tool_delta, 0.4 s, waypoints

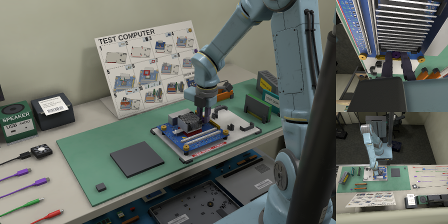R 110 559 920, 0 100 0, -74 0 67, 17. Base. Camera 625, -1 50 86, 100 2 0

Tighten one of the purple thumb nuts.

R506503500500500600490
